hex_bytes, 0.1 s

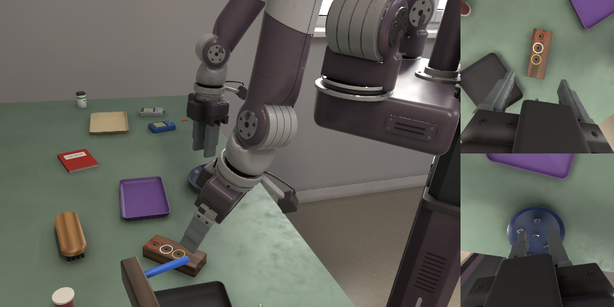R -39 385 813, -5 100 -5, -63 0 77, 34. L -21 390 517, -36 92 18, 44 -1 90, 76. Camera 484, 3 44 90, 100 -6 0

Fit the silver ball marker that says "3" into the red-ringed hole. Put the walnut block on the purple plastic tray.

7E67FF85B8027FE7E3ABB7F88048458008008003DC
